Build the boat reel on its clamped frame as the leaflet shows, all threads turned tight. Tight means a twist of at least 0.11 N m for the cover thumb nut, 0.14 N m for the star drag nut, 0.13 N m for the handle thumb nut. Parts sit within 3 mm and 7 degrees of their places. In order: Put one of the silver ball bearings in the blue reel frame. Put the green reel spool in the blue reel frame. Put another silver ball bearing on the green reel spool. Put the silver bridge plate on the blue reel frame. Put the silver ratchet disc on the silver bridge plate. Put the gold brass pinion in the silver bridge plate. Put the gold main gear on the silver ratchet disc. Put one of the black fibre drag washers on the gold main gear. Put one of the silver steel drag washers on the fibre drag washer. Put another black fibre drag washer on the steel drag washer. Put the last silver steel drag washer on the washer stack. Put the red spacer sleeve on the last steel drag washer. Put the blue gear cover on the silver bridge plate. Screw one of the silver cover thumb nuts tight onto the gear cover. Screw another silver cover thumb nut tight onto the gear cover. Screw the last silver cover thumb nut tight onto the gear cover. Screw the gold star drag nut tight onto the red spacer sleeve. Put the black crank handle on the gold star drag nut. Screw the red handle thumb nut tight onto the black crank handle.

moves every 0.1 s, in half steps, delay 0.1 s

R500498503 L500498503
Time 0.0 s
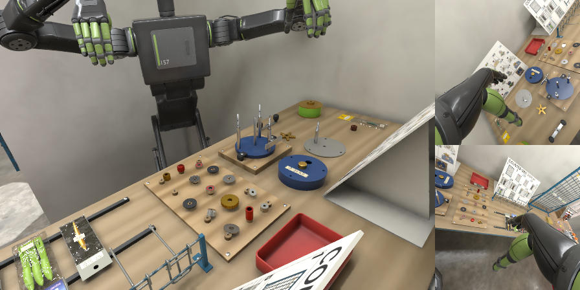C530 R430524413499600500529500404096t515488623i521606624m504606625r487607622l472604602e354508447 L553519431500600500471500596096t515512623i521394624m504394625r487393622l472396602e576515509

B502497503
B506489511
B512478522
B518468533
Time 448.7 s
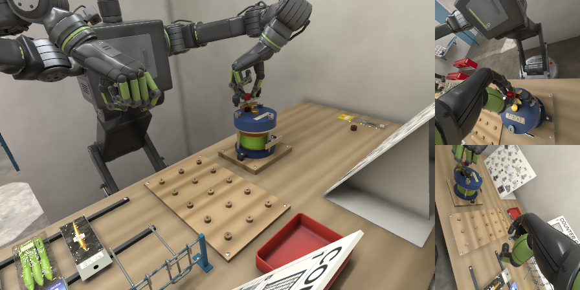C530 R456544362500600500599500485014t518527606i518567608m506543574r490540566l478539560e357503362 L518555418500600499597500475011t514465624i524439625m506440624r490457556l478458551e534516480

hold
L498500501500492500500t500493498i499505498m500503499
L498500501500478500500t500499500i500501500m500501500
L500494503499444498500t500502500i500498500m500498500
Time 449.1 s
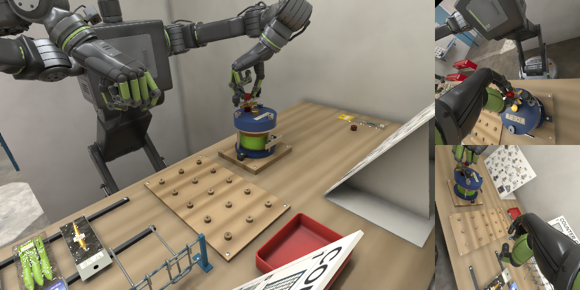C530 R456544362500600500599500485014t518527606i518567608m506543574r490540566l478539560e357503362 L518555418500600500597500476011t514466624i524440625m506440624r490457556l478458551e534516480

L502488503500408497500t500502500i500497500m500497500e520490582
L504484505499390498500e517482601
L501484504497390500500e510482602
L501490504497392500500m500501500e503482592
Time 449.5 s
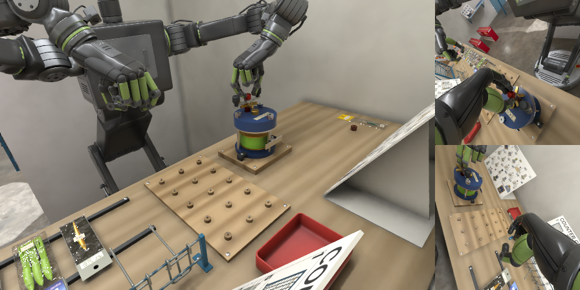C530 R456544362500600500599500484014t518527606i518567608m506543574r490540566l478539560e357503362 L518554418501600501594499535017t514468624i524436625m506437624r490457556l478458551e538515496

L500494503497396500500i500499500m500501500
L500496503497404500500t501501500m500499500r500502503l500501501e491472563
L497496502497412500500t501502500m501498501r500502506l500502503
L497496502497416500500r500502505l501502506e487462529
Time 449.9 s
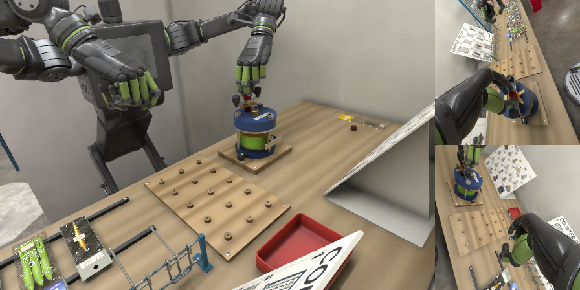C530 R456544362500600500599500484014t518527606i518567608m506543574r490540566l478539560e357503362 L518553419501600501543499590017t514469624i524436625m506438624r490458557l478458551e537510513

L497496502498418501500l501501503
L497496502498416501500r500500502l501502503
L497498502500414500500r500500502l501501503
L498496501499410498500r500500502e494474455
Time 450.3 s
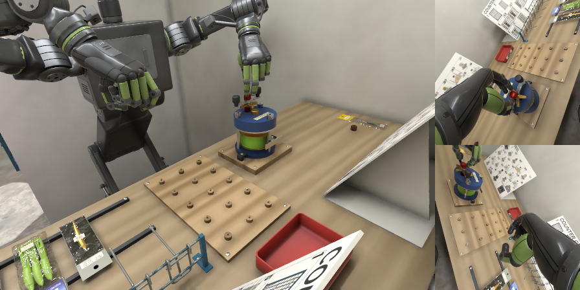C530 R456544362500600500599500485014t518527606i518567608m506543574r490540566l478539560e357503362 L518553419500600500482500598020t515470624i524435625m506436625r490460562l479460556e534502516

L497496500499406498500r500500502
L494502499498400501500r500500502l500500501
L494506499500390500500r500500502l500500501
L496510501500388500500e463460388
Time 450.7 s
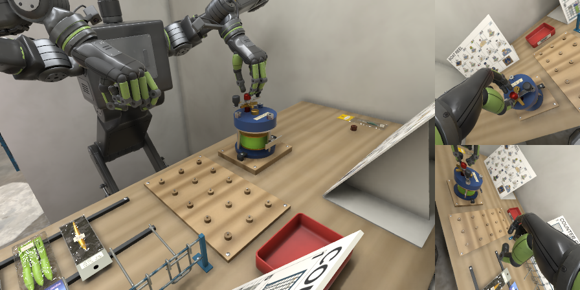C530 R456544362500600500599500484014t518527606i518567608m506543574r490540566l478539560e357503362 L517553419499600500423500564020t515470624i524435625m507436625r490460565l479461559e532495504

L496512501502394499500e459468396
L497506502502434499500e473484436
hold
hold
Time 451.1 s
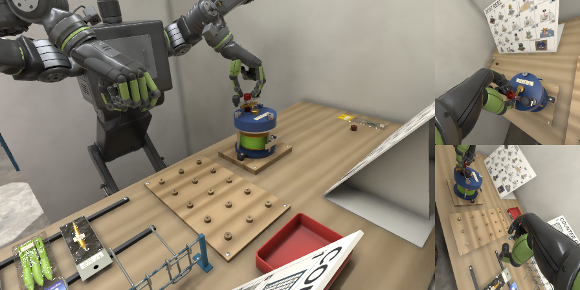C530 R456544362500600500599500484014t518527606i518567608m506543574r490540566l478539560e357503362 L517555419500600499400500499020t515470624i524435625m507436625r490460566l479461559e526489485

hold
hold
hold
L498500501
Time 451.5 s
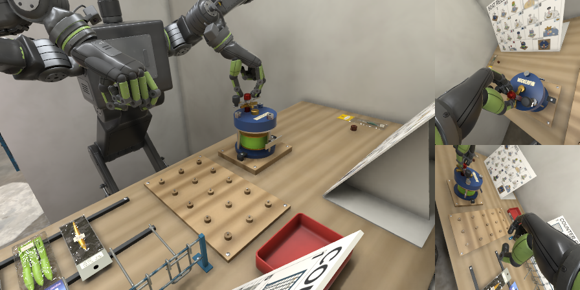C530 R456544362500600500599500485014t518527606i518567608m506543574r490540566l478539560e357503362 L517555419500600500400500498020t515470624i524435625m507436625r490460566l479461559e525489484

L498500501
hold
hold
L500498503500504500500t500496500i500505500m500505500
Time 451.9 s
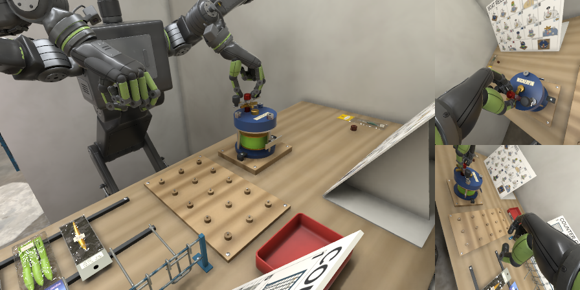C530 R456544362500600500599500484014t518527606i518567608m506543574r490540566l478539560e357503362 L517556419500600500400500498020t515470624i524435625m507436625r490460566l479461559e525489484

L501498502500512500500
L501498502500524500500i500505500m500505500
L500498503500538500500t501499500i499501500m500501500
L500498503500566500500t501493498i499504499m500504498r500500498l500500499
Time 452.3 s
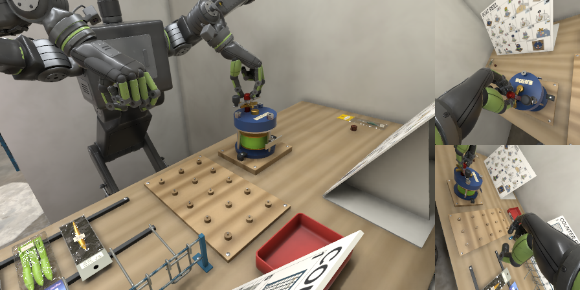C530 R456544362500600500599500485014t518527606i518567608m506543574r490540566l478539560e357503362 L517556419500600500401500511014t515468624i524439626m507440626r490460566l479461559e526490486

L502498503500592500500t501486496i499506498m499506497r500500497l501500497e531528586
L502498503500604500500t500490497i499505498m499505498
L502498503500604500500t500489497i499505498m500504498r500500497l501499497
L504498502500598500500t500488496i499506498m500505498r500500497e518546579
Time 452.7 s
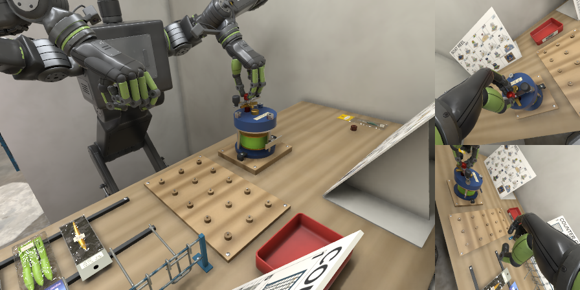C530 R456544362500600500599500485014t518527606i518567608m506543574r490540566l478539560e357503362 L517556419500600501430500571012t516467624i524440625m506441625r490460563l479461557e532495502

L504498502500592500500t500487495m500505497l500500498
L504500502501586502500t499486495i499507497m500506497r500500497l500500498
L504500502501582502500l500500498
L503500500500582503500r500499497l500499498
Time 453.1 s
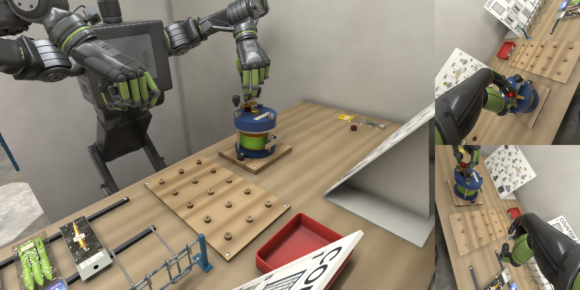C530 R456544362500600500599500484014t518527606i518567608m506543574r490540566l478539560e357503362 L517556419500600501491499600011t516466623i524440625m506441625r490460560l479461554e535505515

L503500500500584503500
L503500500501586502500
L501500502501590502500i498508498r500499499l500499499
L500500500501600502500
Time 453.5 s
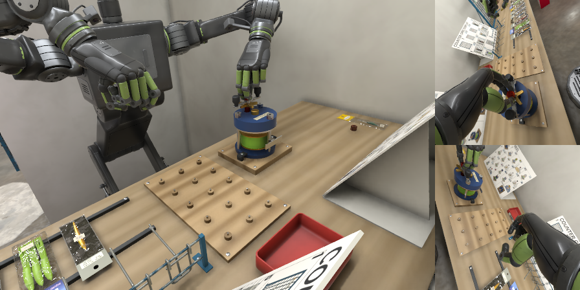C530 R456544362500600500599500484014t518527606i518567608m506543574r490540566l478539560e357503362 L518556418501600500552500586011t516466623i524439625m507441625r490459558l479460552e537512513

L500500500501606502500e501516413
L500500500501608502500t498488496r499499499l500499499
L497500500503608500500
L497500500503608500500e476500392
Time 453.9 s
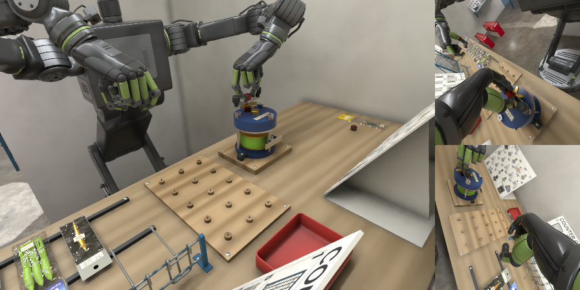C530 R456544362500600500599500484014t518527606i518567608m506543574r490540566l478539560e357503362 L518555418500600499597500524011t516465623i524439626m507440625r490458556l478458551e538516496

L497500500504588502500
L498498501503546500500
hold
hold
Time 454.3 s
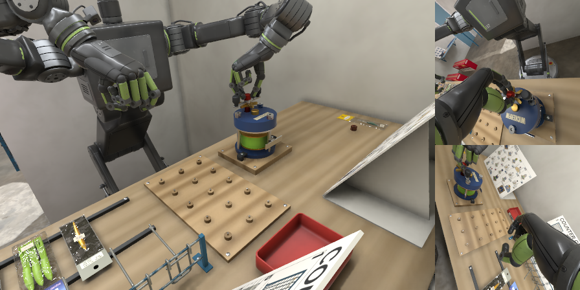C530 R456544362500600500599500485014t518527606i518567608m506543574r490540566l478539560e357503362 L518555418500600499597500474011t516466623i524439625m507440625r490458556l478458551e534516480

L498500501502492499500t498491497i499507498m500505498r500499500
L498498501502478499500t499496499i500502499m500502499
L500494503500442500500t500501500i500499500m500499500r500501500
L502488503500408500500t501502500i500497500m500498500r500501500e521494584
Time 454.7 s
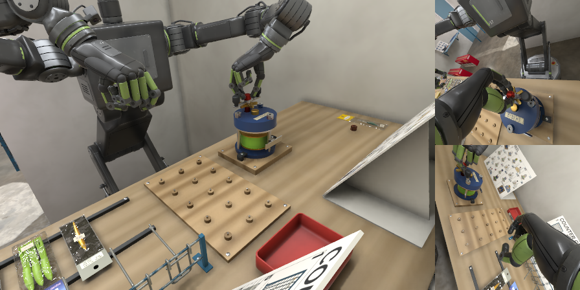C530 R456544362500600500599500485014t518527606i518567608m506543574r490540566l478539560e357503362 L518555418501600500599499487012t515467624i525439625m507440625r490457556l478458551e534516481

L501484504500392500500e517484599
L501484504499390498500e510482599
L499490506497392500500e504484594
L498494504497396500500t500501500i499499500m500498500r500501502l500501501e497480581
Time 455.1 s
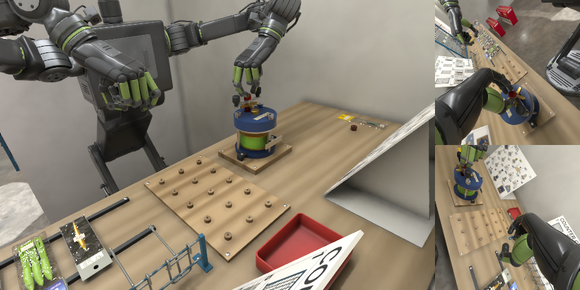C530 R456544362500600500599500484014t518527606i518567608m506543574r490540566l478539560e357503362 L518553418501600501579499562016t516468623i524436625m507438625r490458556l478458551e538514501

L498496504497404500500t499502501r500501506l501502505e490470561
L497496502497414500500l500502504
L497496502498416501500l501502504e487462527
L498498501500418500500t500501500r500500502l501502503
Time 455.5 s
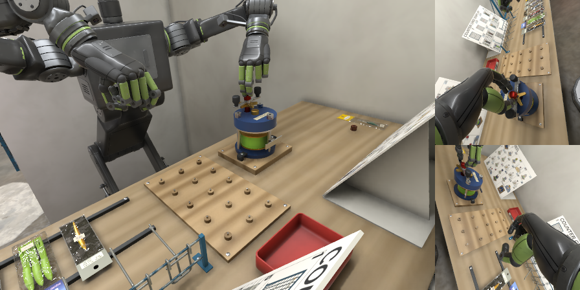C530 R456544362500600500599500484014t518527606i518567608m506543574r490540566l478539560e357503362 L518553419500600500520500598019t515470624i523435625m507436625r490459562l478460555e536508515

L498496501499418498500r500500502l501501503
L497496502499414498500r500500502
L497496502498410501500r500500502e494476458
L496498501498406501500r500500502l500500501
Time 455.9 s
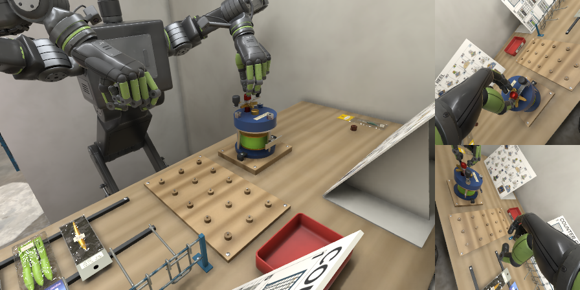C530 R456544362500600500599500485014t518527606i518567608m506543574r490540566l478539560e357503362 L518553419500600500459500591020t515471624i523435625m507436625r490460564l479462558e534500514

L494502499500398500500
L496506498499392498500l500499501
L494510499500388500500e464462390
L496512501502396499500e460470398
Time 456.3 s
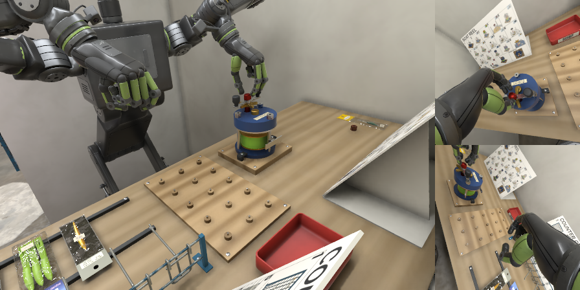C530 R456544362500600500599500484014t518527606i518567608m506543574r490540566l478539560e357503362 L517554419499600499407500537020t515471624i523435625m507436625r490460566l479461559e531493498

L497506502502434499500e473484436
L498502504
hold
hold
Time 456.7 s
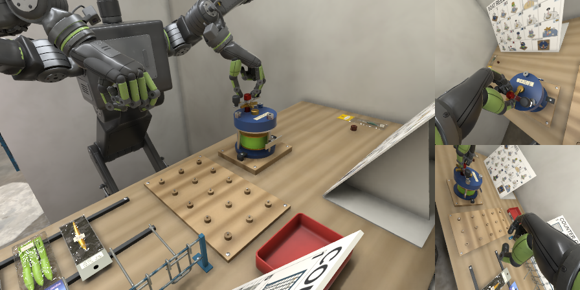C530 R456544362500600500599500484014t518527606i518567608m506543574r490540566l478539560e357503362 L517555418500600499400500498020t515471624i523435625m507436625r490460566l479461559e525489484

hold
hold
L498498501500504500500t500496500i500505500m500504500
L498498501500512500500
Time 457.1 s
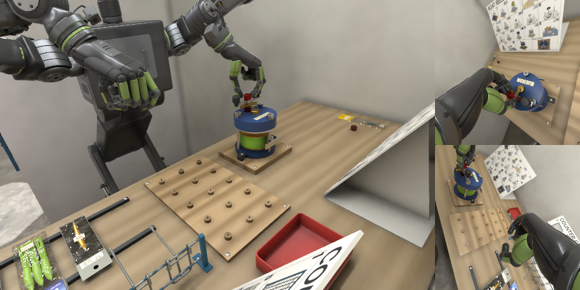C530 R456544362500600500599500484014t518527606i518567608m506543574r490540566l478539560e357503362 L517556419500600500400500498020t515471624i523435625m507436625r490460566l479461559e525489484

L500498503500524500500t500496500i500505500m500504500
L501498504500538500500t500501500m499500500
L501498504500566500500t500495499i499504499m499503499
L501500504500592500500t501488496i499506498m500505498r500500497l500500497e531528586
